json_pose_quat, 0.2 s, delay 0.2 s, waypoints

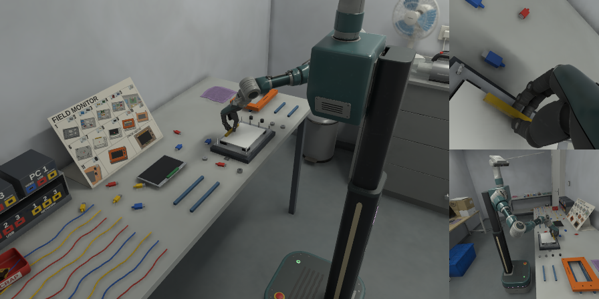R 511 -145 860, -12 -1 -99, 99 -1 -12, 5, tips 15 35 124, 24 55 125, 6 55 125, -10 42 56, -22 41 51. Base. Camera -195 1072 1715, 43 -70 -57, -86 -51 -2
{"arm": {"position": [0.511, -0.145, 0.860], "rotation": [0.039, -0.708, -0.703, 0.049], "gripper": 0.005, "thumb": [0.015, 0.035, 0.124], "index": [0.024, 0.055, 0.125], "middle": [0.006, 0.055, 0.125], "ring": [-0.010, 0.042, 0.056], "little": [-0.022, 0.041, 0.051]}, "base": [0.000, 0.000, 0.000]}

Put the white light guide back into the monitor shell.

{"arm": {"position": [0.511, -0.145, 0.857], "rotation": [0.048, -0.709, -0.702, 0.047], "gripper": 0.000, "thumb": [0.017, 0.056, 0.115], "index": [0.021, 0.045, 0.121], "middle": [0.005, 0.045, 0.120], "ring": [-0.011, 0.042, 0.056], "little": [-0.021, 0.041, 0.052]}}
